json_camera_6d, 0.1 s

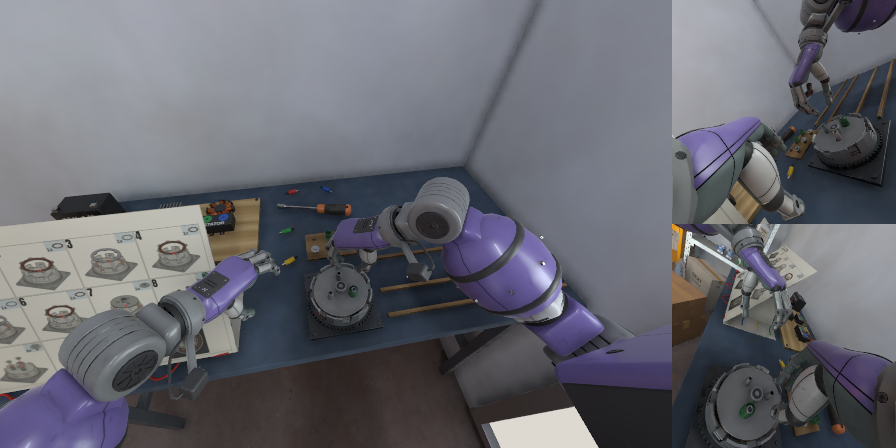R 28 82 497, -3 62 78, -93 -30 20, 29, tips 15 26 125, 24 70 126, 6 69 126, -10 40 66. L -140 125 465, 18 37 91, -44 86 -26, 70, tips 15 -4 125, 21 -89 125, 4 -89 125, -12 -90 122. Base. Camera 539, 0 -68 -74
{"right": {"position": [0.028, 0.082, 0.497], "rotation": [-0.361, 0.723, -0.589, -0.932, -0.302, 0.201], "gripper": 0.029, "thumb": [0.015, 0.026, 0.125], "index": [0.024, 0.070, 0.126], "middle": [0.006, 0.069, 0.126], "ring": [-0.010, 0.040, 0.066]}, "left": {"position": [-0.140, 0.125, 0.465], "rotation": [0.880, 0.350, -0.321, -0.438, 0.859, -0.264], "gripper": 0.070, "thumb": [0.015, -0.004, 0.125], "index": [0.021, -0.089, 0.125], "middle": [0.004, -0.089, 0.125], "ring": [-0.012, -0.090, 0.122]}, "base": [0.000, 0.000, 0.000]}

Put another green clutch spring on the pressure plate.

{"right": {"position": [0.012, 0.041, 0.530], "rotation": [-0.390, 0.756, -0.526, -0.917, -0.369, 0.149], "gripper": 0.029, "thumb": [0.015, 0.026, 0.125], "index": [0.024, 0.069, 0.126], "middle": [0.006, 0.069, 0.126], "ring": [-0.010, 0.040, 0.065]}, "left": {"position": [-0.140, 0.125, 0.465], "rotation": [0.880, 0.350, -0.321, -0.438, 0.859, -0.264], "gripper": 0.070, "thumb": [0.015, -0.005, 0.125], "index": [0.021, -0.090, 0.125], "middle": [0.004, -0.090, 0.125], "ring": [-0.012, -0.090, 0.122]}, "base": [0.000, 0.000, 0.000]}
